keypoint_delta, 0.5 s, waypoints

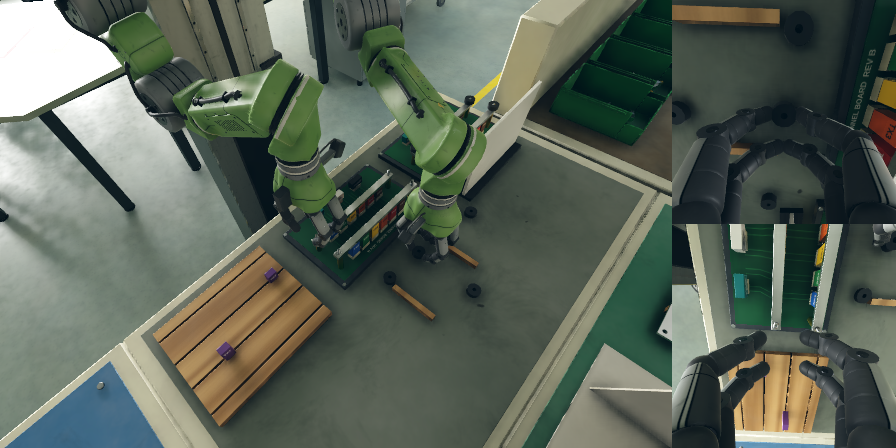R -77 508 350, 0 100 0, 78 0 -62, 32, tips 18 -24 147, 18 24 147, -18 24 147, -18 -24 147. L 129 604 361, 0 100 0, -72 0 69, 18, tips 18 17 146, 18 -17 146, -18 -6 142, -18 6 142. Base. Camera 1492, -6 82 57, 100 7 0

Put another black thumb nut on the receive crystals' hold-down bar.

R550510491486500451514500545t500500500i500500500m500500500r500499500 L470430590505500480495500520t500489496i500516494m500504498r500496498 B500500500
